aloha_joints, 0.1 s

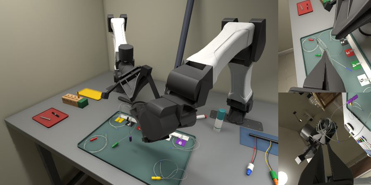R joints 43 -15 151 -38 82 -64, 368 -34 169, 62 77 -13, -43 19 -88, 13. L joints 21 32 81 56 38 84, 407 -3 148, -16 -78 -60, -87 40 -29, 0. Camera 751 217 422, -77 -44 -46, -49 87 -1
[0.360, 0.552, 1.407, 0.981, 0.657, 1.460, 0.00, 0.748, -0.266, 2.642, -0.669, 1.425, -1.113, 0.17]

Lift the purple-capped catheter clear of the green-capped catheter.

[0.356, 0.532, 1.399, 0.972, 0.685, 1.479, 0.00, 0.757, -0.255, 2.585, -0.617, 1.486, -0.903, 0.17]
